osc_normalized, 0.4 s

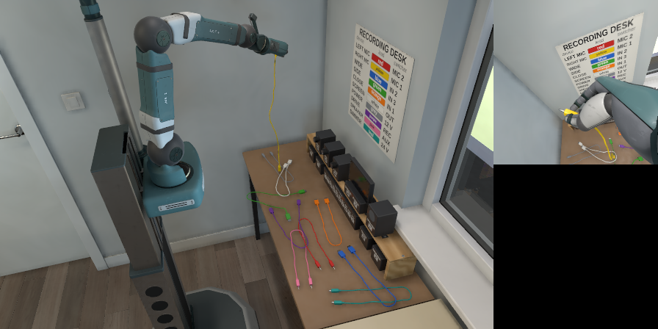R 526 362 693, 16 82 -54, 92 -33 -23, 1, tips 16 35 124, 16 58 125, 7 45 63. Base. Camera 168 -997 1219, 11 79 -60, 97 -21 -9

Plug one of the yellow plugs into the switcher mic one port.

[0.025, 0.108, -0.048, -0.002, -0.002, 0.024, 1.00, 0.000, 0.000, 0.000, 0.000, 0.000, 0.000, 0.000, 0.000, 0.000, 0.000, 0.000, 0.000]
